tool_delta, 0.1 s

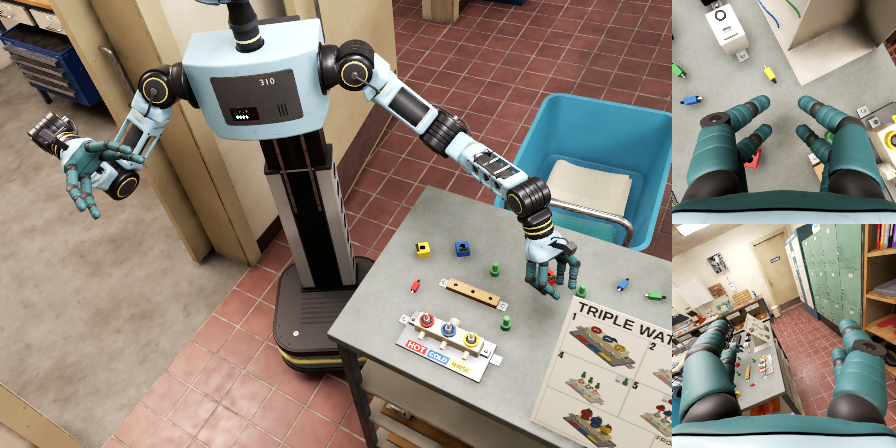R -528 671 753, 73 7 -68, -65 35 -67, 112, tips 19 -66 131, 19 66 131, -19 66 131, -19 -66 131. L 329 1076 705, 26 84 -47, -86 -1 -51, 28, tips 19 22 131, 19 -22 131, -19 -22 131, -19 22 131. Base. Camera 2080, -11 75 66, 99 15 0

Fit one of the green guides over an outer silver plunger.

R500500500 L499429514508504490500t500500500i500500500m500500500r500500500 B500500500
